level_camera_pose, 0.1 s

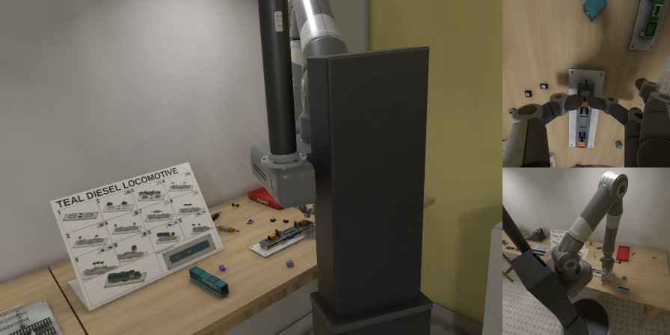R 137 532 1201, 0 100 1, 63 1 -78, 8, tips 0 -19 158, 30 95 176, 0 13 160, -30 99 175. Base. Camera 596, -3 29 96, 100 9 0
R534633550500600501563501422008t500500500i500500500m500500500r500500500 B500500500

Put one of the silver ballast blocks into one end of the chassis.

R534635549500600501562501421000t500507496i500501501m500490495r500498501
